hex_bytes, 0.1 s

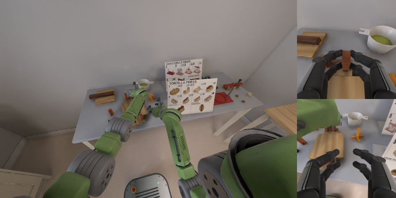R 38 571 436, -30 62 72, 92 0 38, 32, tips 18 -24 146, 18 24 146, -18 24 146, -18 -24 147. L -146 635 672, -39 59 71, 91 10 41, 11, tips 18 13 145, 18 -14 146, -18 -14 146, -18 13 145. Base. Camera 750, 0 74 68, 100 0 0

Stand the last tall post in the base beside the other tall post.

800800800800800800BE78008008008008008008008008008008008007F77E281B7CF7D07C6FFF80080080080080E7F080080C7F1800800800800800800
